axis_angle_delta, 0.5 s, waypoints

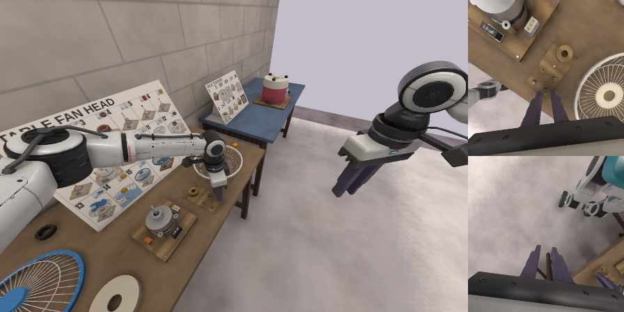R 380 -300 228, 0 0 -100, -17 98 0, 28. L 502 45 37, 0 0 -100, 97 25 0, 22. Base. Camera 153 -3 570, 73 -3 -68, -4 -100 0

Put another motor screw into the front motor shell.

right position: 0.0 0.0 0.0
left position: 0.0 -0.1 -0.5; rotation: -0.98 0.12 -0.17 0.1; gripper: 0.0
